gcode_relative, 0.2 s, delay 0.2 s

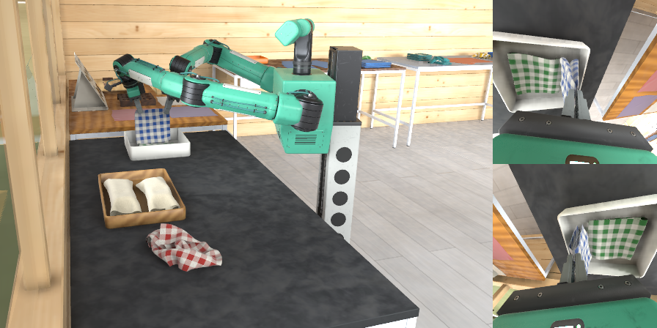R 606 -106 154, 32 -19 -93, -24 93 -27, 3. L 714 -78 162, -19 -31 -93, 23 -93 27, 4. Base. Camera 400 1986 649, -6 -94 -33, -100 6 2

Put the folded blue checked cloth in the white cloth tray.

T1 G91 G1 X-3.9 Y16.2 Z-13.0 A-1.4 B-0.1 C-0.3 S0.5
T2 G91 G1 X-4.9 Y16.4 Z-12.8 A-1.4 B-0.2 C0.2 S5.8
